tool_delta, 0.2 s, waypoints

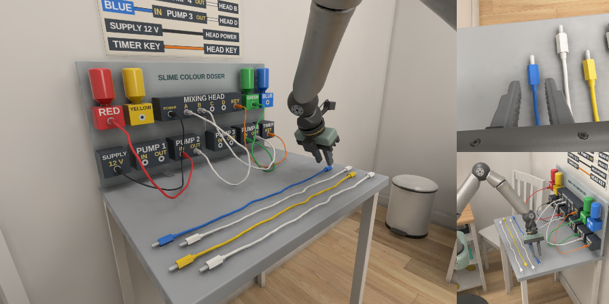R 287 245 707, 44 84 33, 61 0 -80, 26. Camera 287, -1 28 96, 100 4 0

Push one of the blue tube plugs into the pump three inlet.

R499500518501500499500
